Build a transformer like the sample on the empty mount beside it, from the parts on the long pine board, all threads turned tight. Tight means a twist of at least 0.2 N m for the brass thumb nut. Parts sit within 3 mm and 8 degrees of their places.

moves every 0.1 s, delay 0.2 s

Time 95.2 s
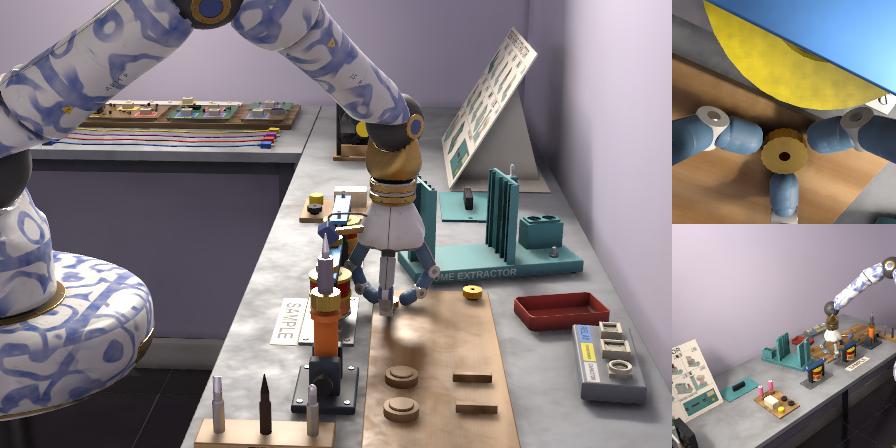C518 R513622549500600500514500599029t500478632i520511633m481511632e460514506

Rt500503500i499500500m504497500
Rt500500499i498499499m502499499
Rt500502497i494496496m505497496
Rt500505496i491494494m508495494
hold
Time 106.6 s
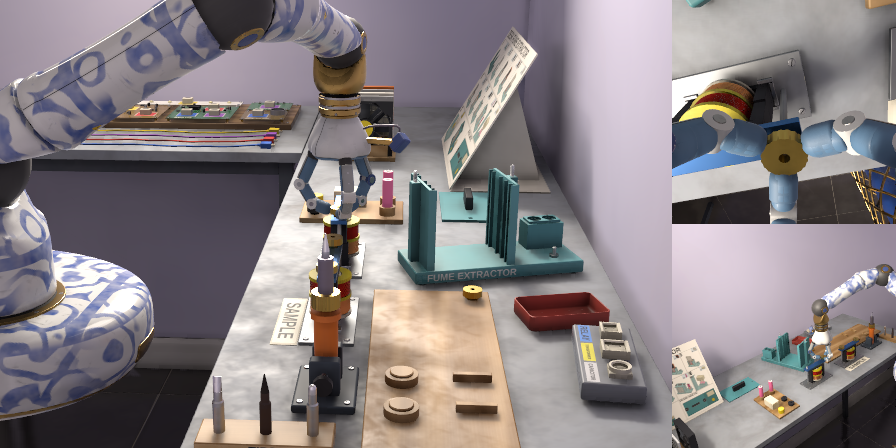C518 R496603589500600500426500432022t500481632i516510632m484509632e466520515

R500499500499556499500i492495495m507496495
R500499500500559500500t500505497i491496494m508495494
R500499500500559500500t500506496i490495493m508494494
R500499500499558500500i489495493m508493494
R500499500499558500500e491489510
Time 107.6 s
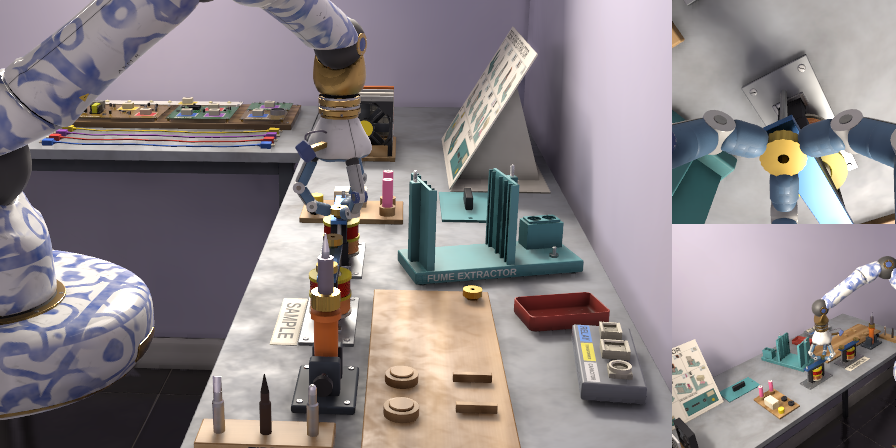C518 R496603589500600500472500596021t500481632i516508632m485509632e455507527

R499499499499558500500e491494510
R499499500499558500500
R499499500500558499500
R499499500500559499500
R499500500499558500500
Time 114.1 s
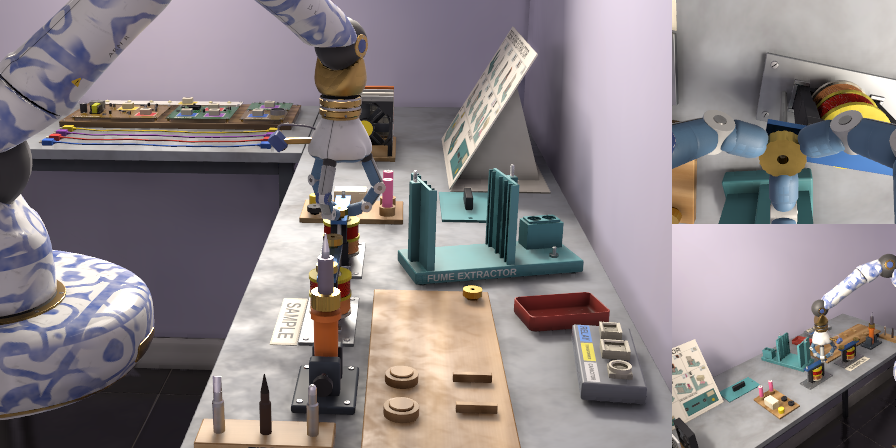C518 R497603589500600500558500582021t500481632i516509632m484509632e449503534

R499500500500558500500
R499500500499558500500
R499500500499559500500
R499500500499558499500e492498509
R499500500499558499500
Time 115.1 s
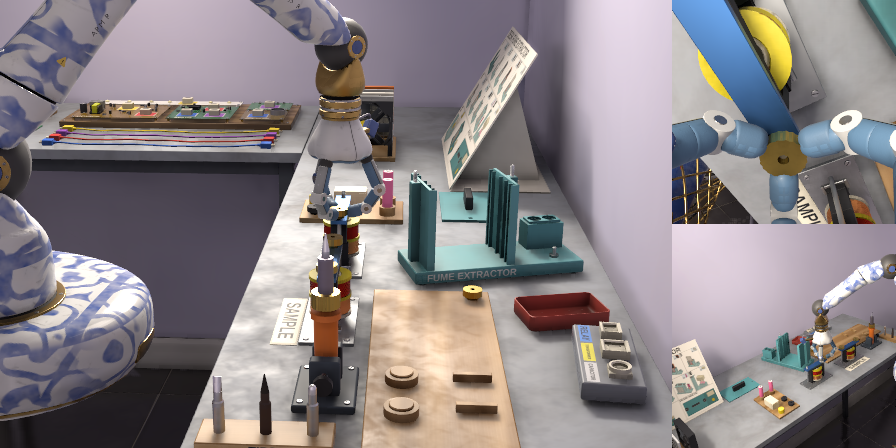C518 R496603588500600501529501404021t500481631i516509632m484509632e440500546

R500500500499558500500t500501500i497498499m502498499
R500500500499549500500t500499500i501500500m499500500
R500500500500509500500t500499500i501500500m499501500
R500501500500465500500t500498499i501501499m499501499
R500500500500446500500t500497499i501501499m498501499
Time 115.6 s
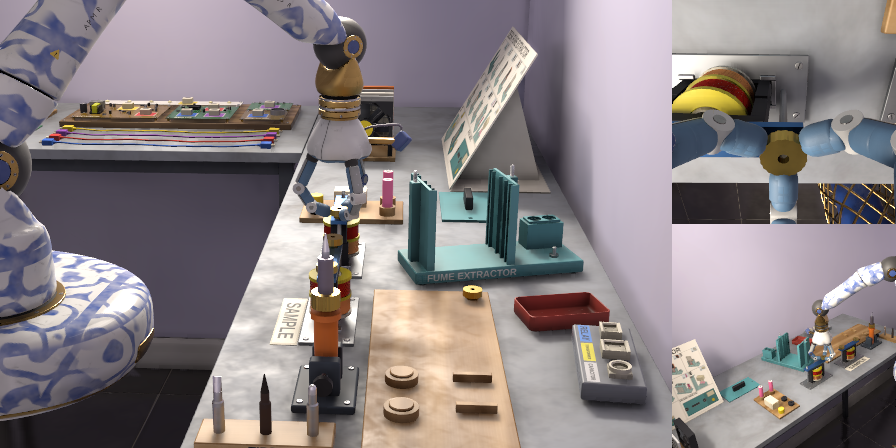C518 R496603589500600500439500421024t500480632i518510633m483510633e436500551

R500500500500442500500t500496500i503502500m497502500
R500500500501441500500i503501500m497502500
R500500500501441501500i503501500
R500499499500442501500e511501485
R500499500500442500500i501501500
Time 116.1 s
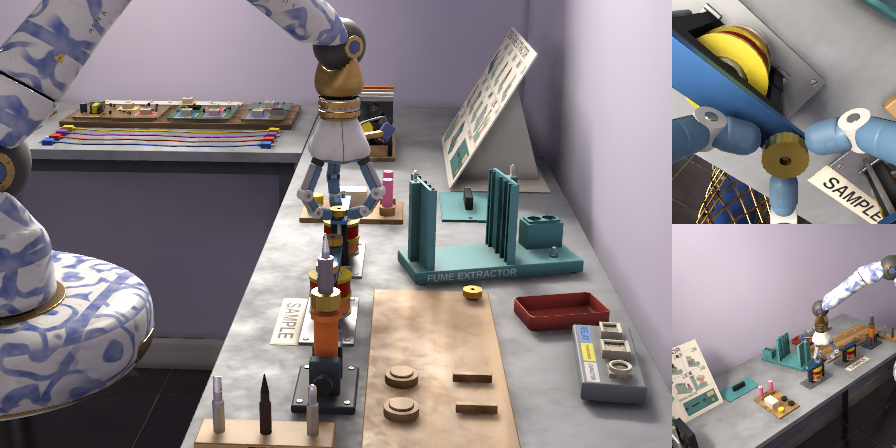C518 R496603589500600500536500407032t500476632i520511632m480512632e440500545

R500500500501442500500t500500501
R499500500501442501500m499500501
R500500500500442501500
R500500500500442501500
R500500500501442501500
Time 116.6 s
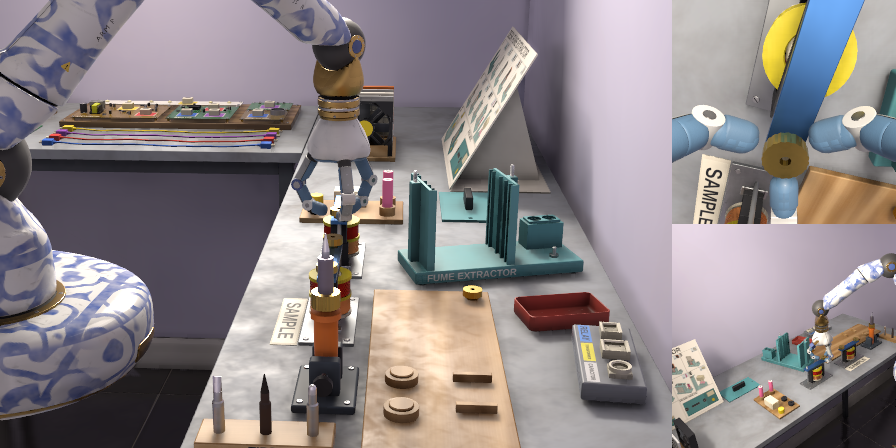C518 R496603589500600500600500491034t500475633i522512632m479512632e445501538

R500500499501442500500
R500500499500442500500
R500499500500442500500
R500500500501442501500
R500500500500442501500e513509486
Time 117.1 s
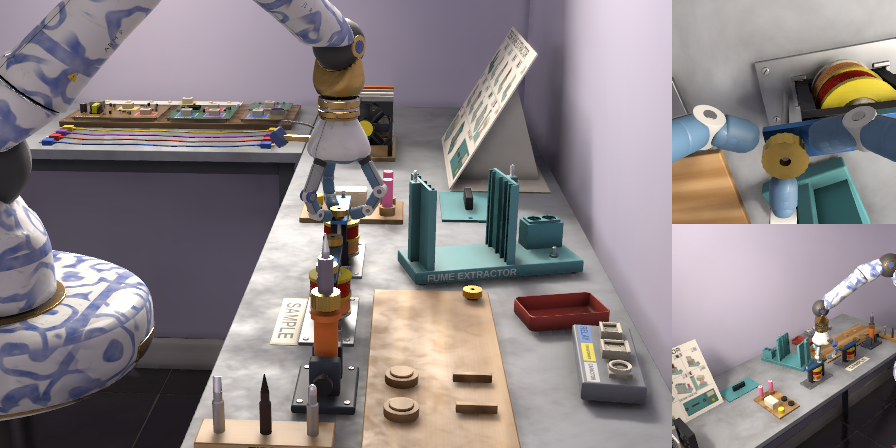C518 R496603589500600500552500586034t500475633i522512632m478512633e450503532

R501500500500442500500
R500500500500442500500
R499500500500442500500
R500500500500441501500
R500500500501442501500
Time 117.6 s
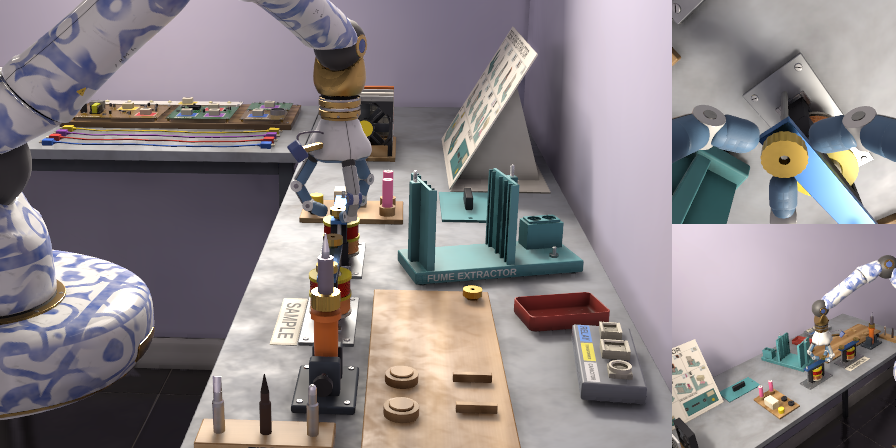C518 R496603589501600500446500584034t500475633i522512632m478512633e456508525

R500500500501442500500
R500499500500442500500e511514487
R500500500500442500500t500503500i498499500m503499500
R500500499500442501500t500505500i496498500m505498500
R499500500500446501500
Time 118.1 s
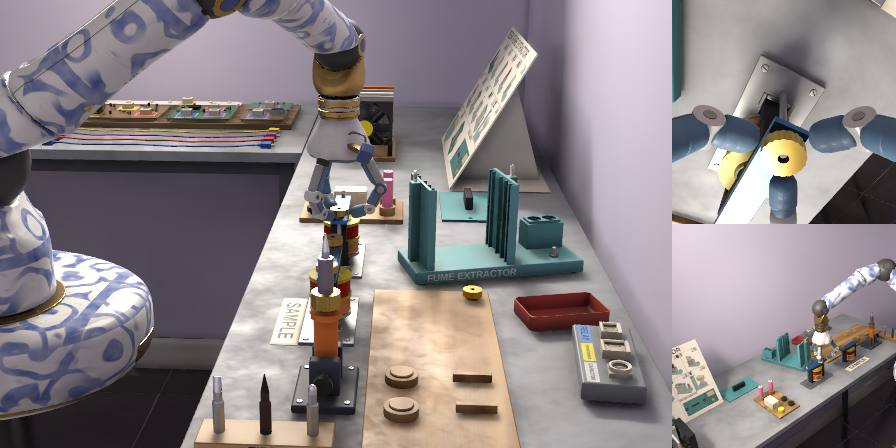C518 R496603589500600500401500489034t500475633i522512632m478512633e462515518

R500500500500466500500t500504500i496498500m505497500
Rt500501500i496498500m505497500
Rt500498500i498499500m501500499
R500500500501500500500t500502498i497498498m505498497
Rt500506496i493495495m508496494
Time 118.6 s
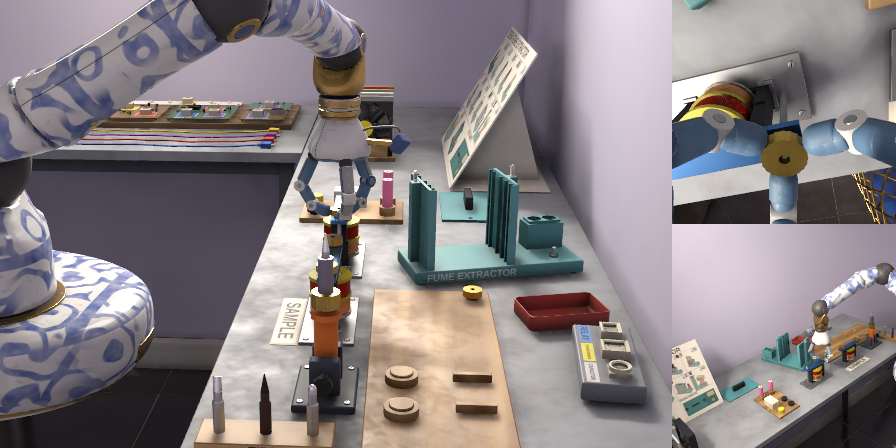C518 R496603588500600500427500432024t500480633i517510633m483509634e465518516

R500500500500500500500t500506497
R500500500500504500500t500504498m508496495
R500499500500525500500i493496496
R500499500499547500500
R500500500499557500500t500505497i492497495m508495494e492489509
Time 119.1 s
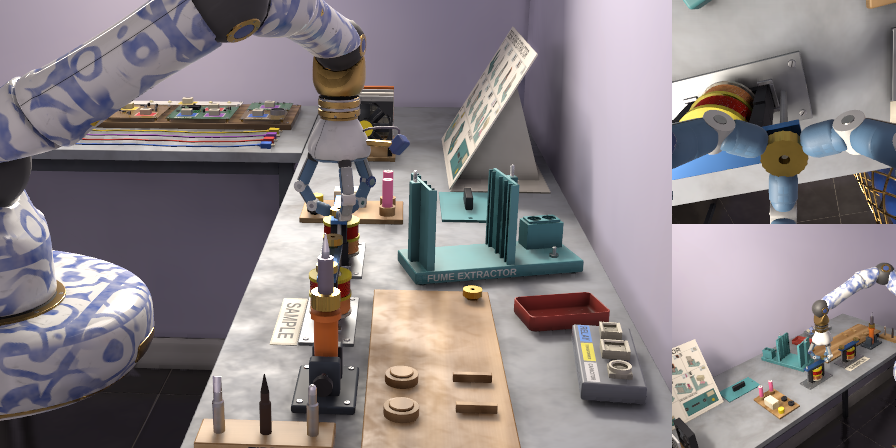C518 R496603589500600500422500438022t500481632i517509632m484509632e464517517

R500499500500559499500i491497495m509494494
R500499500500558499500t500506497i489496494
R500499499499558500500m509493494
R500499499499558500500
R500499500500558500500
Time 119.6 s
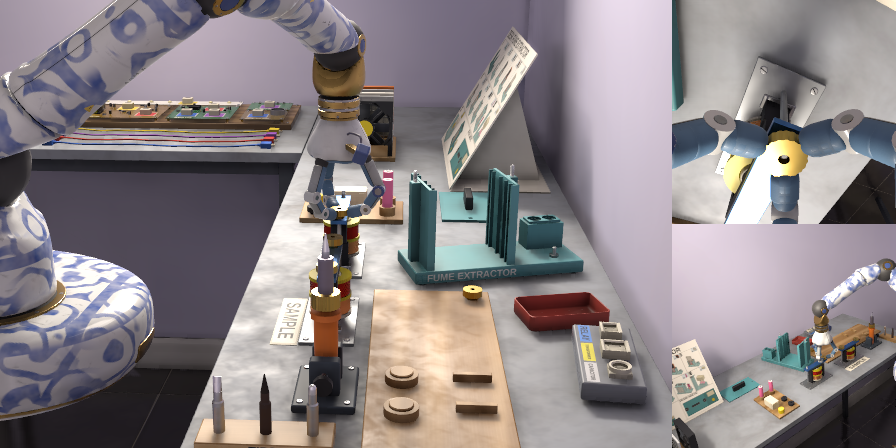C518 R496603589501600500408501539021t500481632i517509632m485509632e458510523

R499500499500559499500
R499500499499559499500e491492510
R499499499499559500500
R500500499500558500500
R499500500500559499500
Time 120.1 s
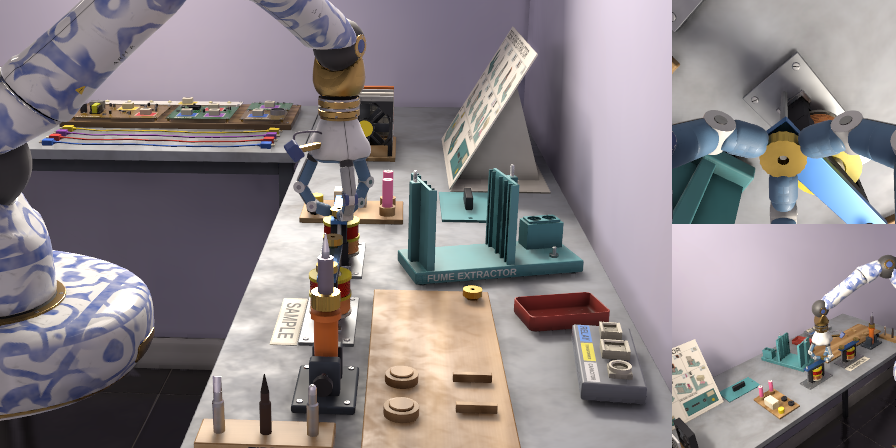C518 R496603589500600499494501600021t500481632i516509632m484509632e453505529

R499500500500558499500
R499500499500557500500
R499500499500558500500
R499500500499559500500
R499500500499558500500
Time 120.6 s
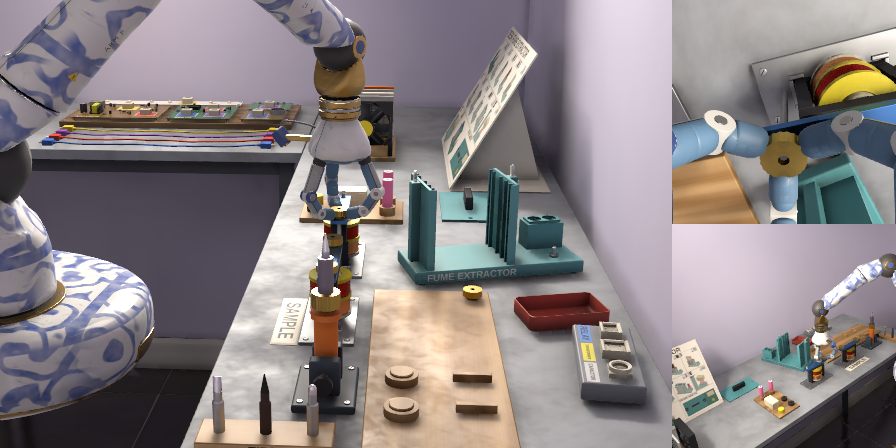C518 R497603589500600500587500549021t500481632i516509632m484509632e447502536

R499500500499558499500
R499500500499558499500
R499500500500558499500
R499500500500558499500e493498508
R499500500499558500500t500506496i490497494
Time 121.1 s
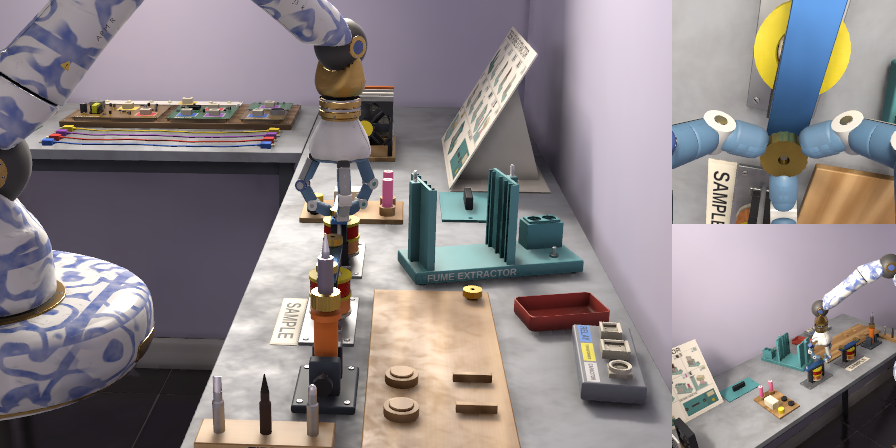C518 R496603588500600500582500442021t500481632i516509632m484509632e442500543

R500500500499558500500
R499500500499557499500
R499500500499558499500t500504497i493497496m508495495
R500500500499559499500t500501500i497499499m503498499
R500500500500554499500t500499500i500499500m499500500
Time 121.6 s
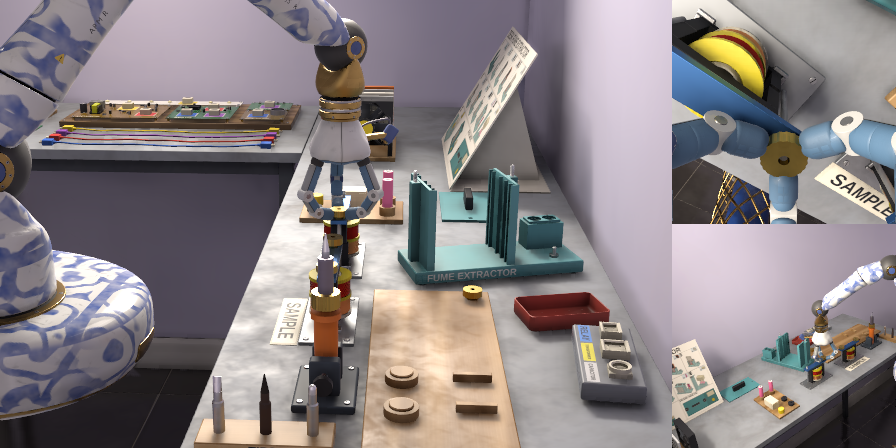C518 R496603589500600500485500401021t500481631i516510632m484509632e438500549

R500500500500533500500t500499500i501501500m499500500
R500500500500512500500t500498500i501501500m498501500
Rt500498500i501502500m498501500
Rt500496500i503502500m497502500
Rt500497500
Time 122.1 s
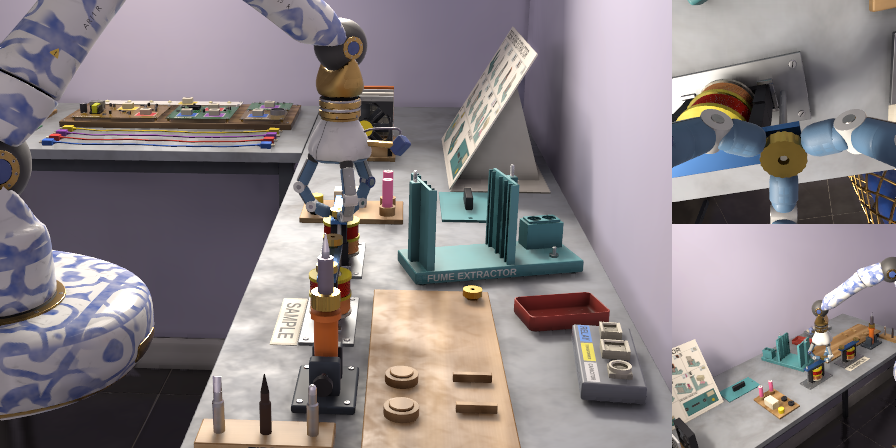C518 R496603589500600500429500430026t500479632i518510632m482510633e436500552

Rm497502500
R500494499t500499501
R501481498
R504472491500495499500t500498501i503501501m498501500
R508473479501485498500t500498500
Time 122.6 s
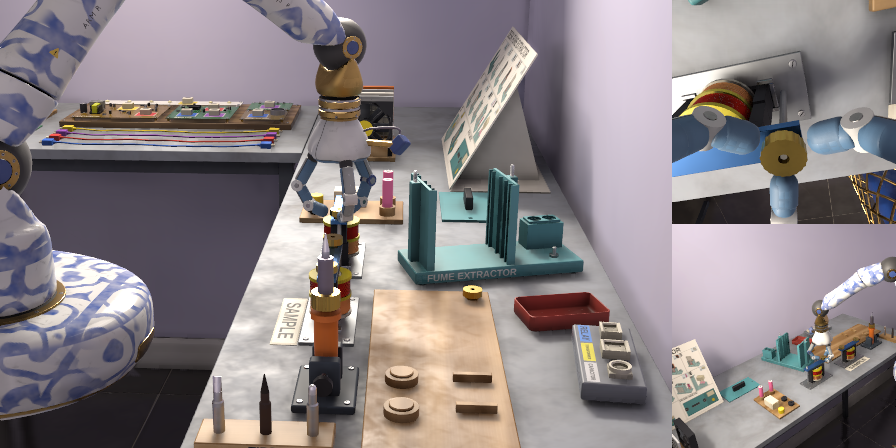C518 R496601588500600500429500429033t500475632i521512632m479512633e435499551

R511482472502473496500i502501500
R510494473501462494500i501501500
R509502477500454492500
R508506480499451492500
R508507482497450492500
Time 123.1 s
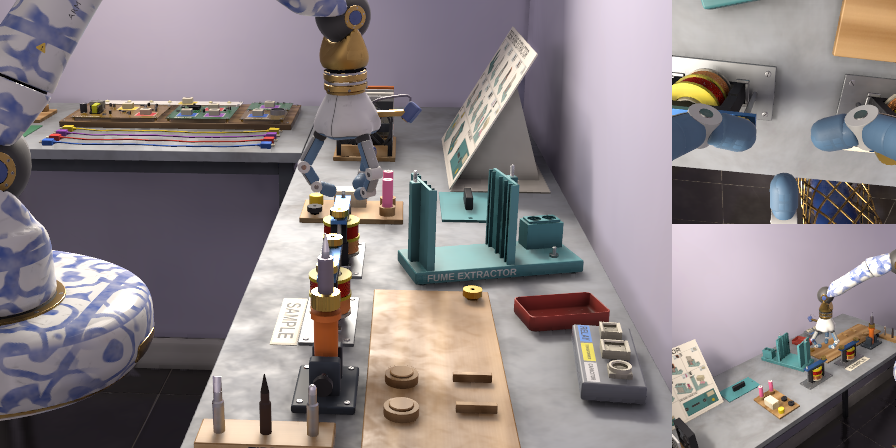C518 R501592577508600503470505405037t500473632i523513633m477513633e432493540

R508508483496450491500
R509508484495452491500
R510508484493451492500
R512508486491452493500
R513508487490452494500
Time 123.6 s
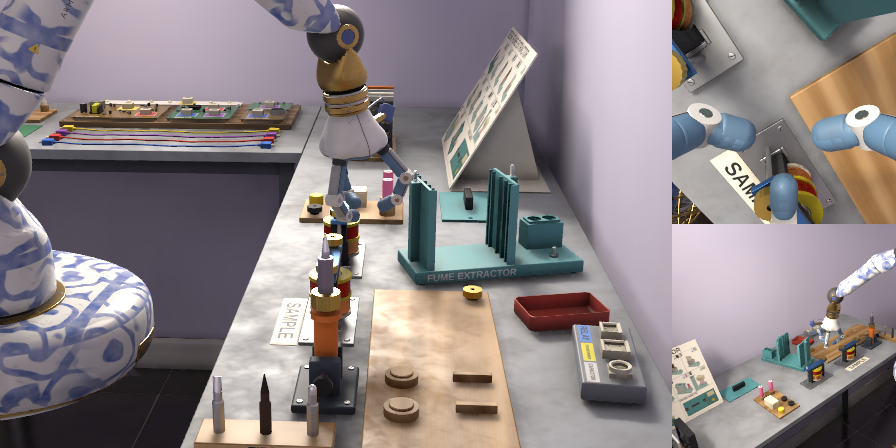C518 R507596567519598508559495420038t500473632i523513633m477513633e434491531

R514508488490451495500
R516508490490451496500e518509483
R517508491489452497500
R517508492489452497500
R517508495489451499500
